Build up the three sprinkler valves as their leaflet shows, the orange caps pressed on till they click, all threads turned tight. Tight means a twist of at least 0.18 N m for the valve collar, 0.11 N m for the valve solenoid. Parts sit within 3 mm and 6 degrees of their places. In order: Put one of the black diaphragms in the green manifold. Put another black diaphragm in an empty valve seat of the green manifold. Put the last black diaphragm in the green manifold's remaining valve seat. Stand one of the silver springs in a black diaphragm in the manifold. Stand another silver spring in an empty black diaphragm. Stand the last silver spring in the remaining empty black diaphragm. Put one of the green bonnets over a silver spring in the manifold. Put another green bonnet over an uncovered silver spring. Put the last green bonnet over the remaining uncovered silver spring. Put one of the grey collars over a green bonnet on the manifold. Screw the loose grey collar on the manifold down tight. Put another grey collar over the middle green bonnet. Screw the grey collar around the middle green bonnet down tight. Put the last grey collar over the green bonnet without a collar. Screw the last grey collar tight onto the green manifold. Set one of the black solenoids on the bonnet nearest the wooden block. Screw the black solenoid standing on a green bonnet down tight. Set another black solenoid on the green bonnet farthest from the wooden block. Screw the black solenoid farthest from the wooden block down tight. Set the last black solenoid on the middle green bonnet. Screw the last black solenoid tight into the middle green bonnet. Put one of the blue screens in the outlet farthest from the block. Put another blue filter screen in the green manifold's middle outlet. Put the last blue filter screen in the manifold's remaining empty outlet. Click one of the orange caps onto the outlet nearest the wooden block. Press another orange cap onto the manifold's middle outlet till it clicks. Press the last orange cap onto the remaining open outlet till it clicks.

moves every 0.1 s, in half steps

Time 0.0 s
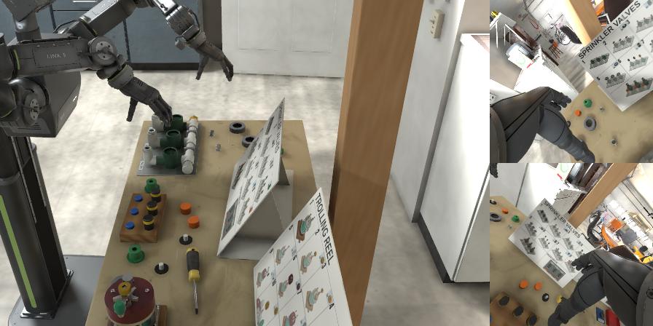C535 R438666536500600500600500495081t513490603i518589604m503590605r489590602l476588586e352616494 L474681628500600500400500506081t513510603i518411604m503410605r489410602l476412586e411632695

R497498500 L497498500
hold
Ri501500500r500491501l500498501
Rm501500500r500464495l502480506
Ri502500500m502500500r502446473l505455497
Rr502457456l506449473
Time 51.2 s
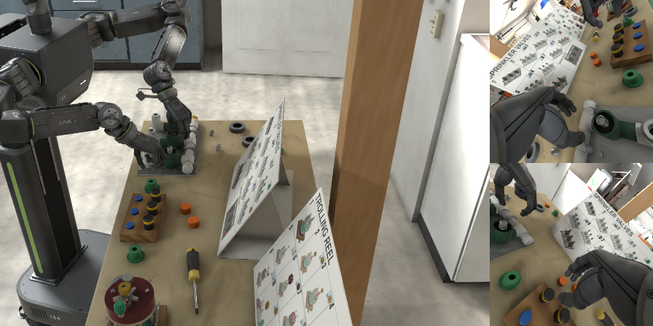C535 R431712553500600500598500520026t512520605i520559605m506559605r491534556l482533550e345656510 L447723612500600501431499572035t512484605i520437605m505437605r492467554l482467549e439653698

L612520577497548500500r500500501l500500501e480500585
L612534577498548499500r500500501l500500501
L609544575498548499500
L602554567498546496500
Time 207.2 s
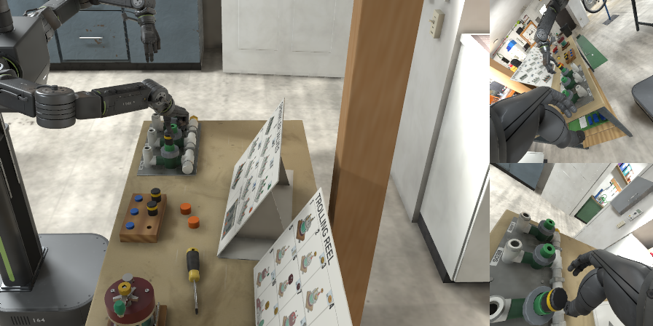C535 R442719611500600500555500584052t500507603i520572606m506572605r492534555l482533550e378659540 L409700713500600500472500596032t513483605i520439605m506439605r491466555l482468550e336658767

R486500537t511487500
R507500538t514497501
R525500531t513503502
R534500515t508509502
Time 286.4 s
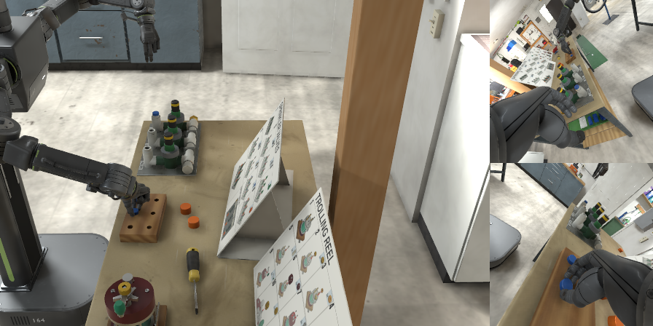C535 R420740538500600500522500597016t513524605i520553605m505553605r492534552l483533547e349669518 L408700713500600500472500596032t513483605i520439605m506439605r491466555l482468550e337659767

R499438502500498500500
R498412509500496500500r500500498l500500498
R497400535500494500500
R498406568500494500500
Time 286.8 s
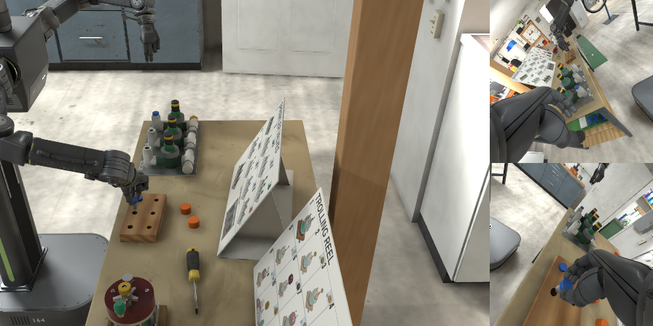C535 R420729539500600500521500598016t512524605i520553605m505553605r492534550l482533545e346666516 L408700713500600500472500596032t513483605i520439605m506439605r491466555l482468550e337659767

R498424598500494500500r500501498l500501499e503474502 Le504500498
R497442619500494500500e517474507
R497456629500494500500
R496466634502494501500
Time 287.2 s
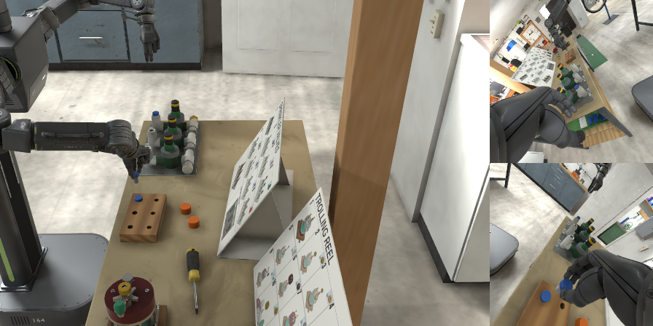C535 R420718556500600499518501598016t512524605i520553605m505553605r492535548l482534544e347662517 L408700713500600500472500596032t513483605i520439605m506439605r491466555l482468550e337659767

R497476636502494501500i498491497r500501499l500501499
R497482639503494500500
R498486642503494500500e558480533
R496490641503494500500e563478539
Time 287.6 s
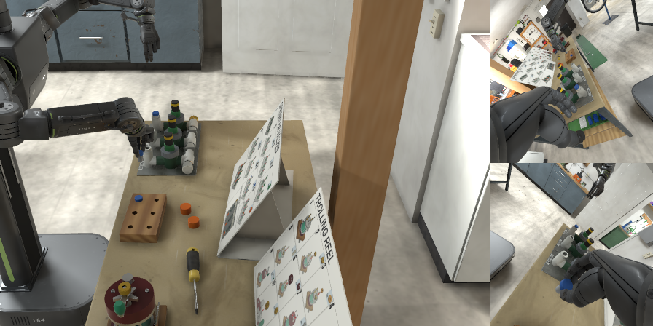C535 R420715578500600499514501599016t512524605i520553605m505553605r492536547l482534543e354660520 L408700713500600500472500596032t513483605i520439605m506439605r491466555l482468550e337659767

R497494639503494500500e567478544
R497498639501494498500e571480552
R497502639501494498500e577478564
R496506641501494498500
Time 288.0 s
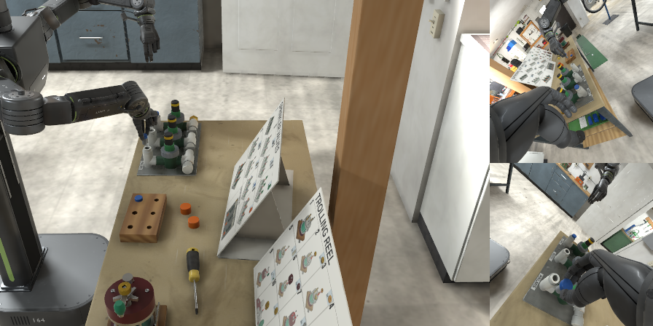C535 R420714600500600499511501599016t512524605i520553605m505553605r492536547l482534543e365656528 L408700713500600500472500596032t513483605i520439605m506439605r491466555l482468550e337659767

R497510639503494500500
R497516639503494500500
R497524632e572494588
R497530619501496498500e565498587
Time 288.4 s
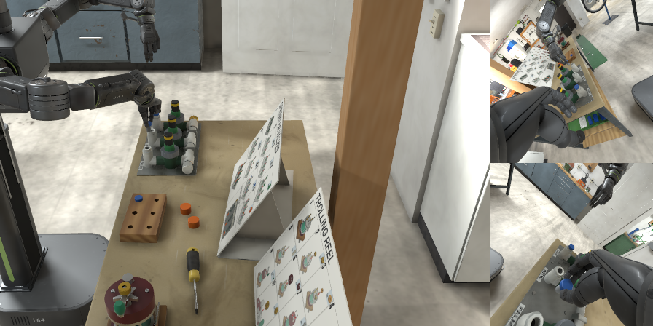C535 R420716622500600500508501600016t512524605i520553605m505553605r492536547l482534543e377654541 L408700713500600500472500596032t513483605i520439605m506439605r491466555l482468550e337659767

R497532592501496498500e550504571
R496532559e533512549
R498522530e520514530
Re507506510
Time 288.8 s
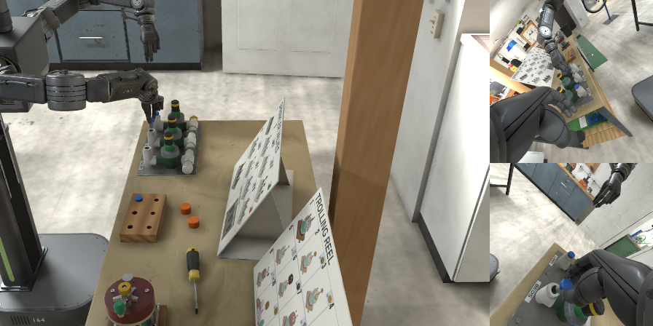C535 R420721634500600499506501600016t512524605i520553605m505553605r492536547l482534543e384654550 L408700713500600500472500596032t513483605i520439605m506439605r491466555l482468550e337659767

hold
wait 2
R498500499
hold
R498500496
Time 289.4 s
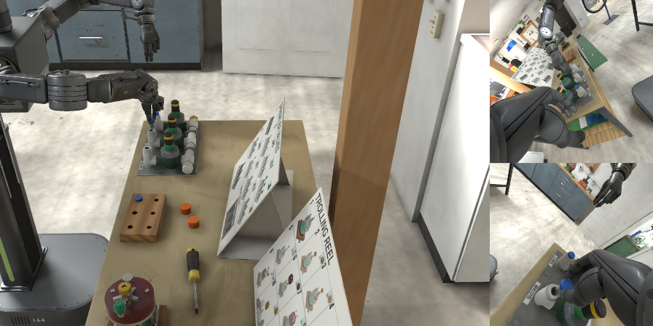C535 R420722635500600500506500600016t512524605i520553605m505553605r492536547l482534543e384655551 L408700713500600500472500596032t513483605i520439605m506439605r491466555l482468550e337659767

R498500496
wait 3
R497500498
R496502495500498500500
R496506495
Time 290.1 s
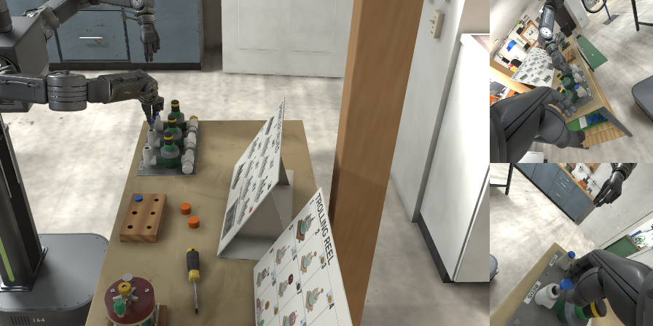C535 R420722634500600500506500600016t512524605i520553605m505553605r492536547l482534543e384655550 L408700713500600500472500596032t513483605i520439605m506439605r491466555l482468550e337659767

R495510496
R497512498
R497514498
R497514498
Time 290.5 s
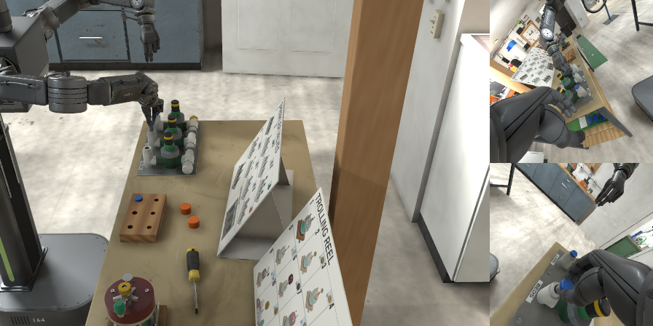C535 R419724634500600500505500600016t512524605i520553605m505553605r492536547l482534543e384656550 L408700713500600500472500596032t513483605i520439605m506439605r491466555l482468550e337659767

R497514498
R498514499
R498514499
R498516499
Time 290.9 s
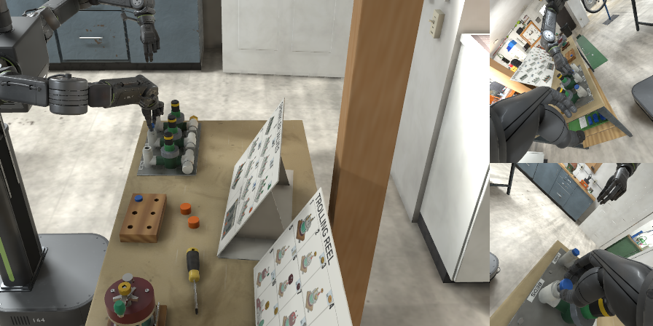C535 R419726634500600500505500600016t512524605i520553605m505553605r492536547l482534543e384657550 L408700713500600500472500596032t513483605i520439605m506439605r491466555l482468550e337659767

R497516498
R497514498
R497514498
R498510499
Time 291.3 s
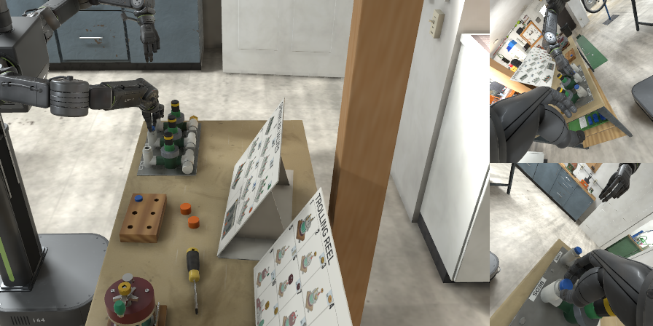C535 R419729634500600500505500600016t512524605i520553605m505553605r492536547l482534543e385659551 L408700713500600500472500596032t513483605i520439605m506439605r491466555l482468550e337659767

hold
R498502499
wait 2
R497500498500498500500t501511497i499494498m500495498
R497500498502496501500t500503500i500499500m500499500
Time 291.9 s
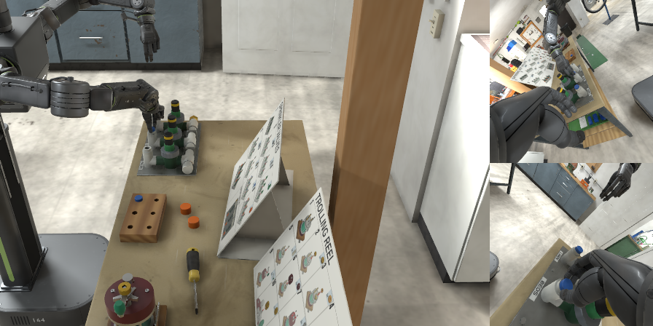C535 R419730634500600500505500600016t512524605i520553605m505553605r492536547l482534543e385659551 L408700713500600500472500596032t513483605i520439605m506439605r491466555l482468550e337659767

Rt500499500i500501500m500501500
Rt500499500i500502500m500502500
R498496499500498500500t500498500i500502500m500502500
R498492499t500498500i500503500m500503500
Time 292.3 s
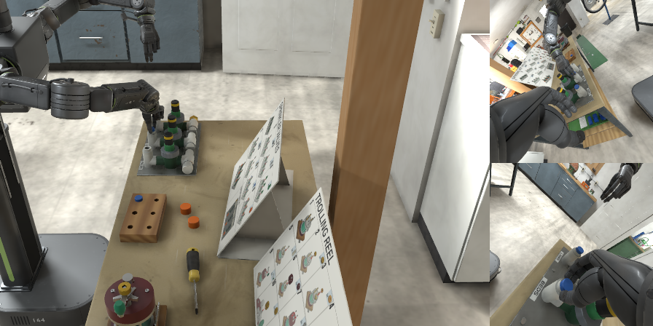C535 R419730634500600500503500600020t512522605i520555605m505555605r492536547l482534543e385660551 L408700713500600500472500596032t513483605i520439605m506439605r491466555l482468550e337659767

R498480499t500494500i500506500m500506500r500500501l500500501
R498470493t501491500i500511500m500511500r500499504l501498502e497482498
R498460469i500509500m500509500r500499503l500499504
R498456439r500499505l500499503
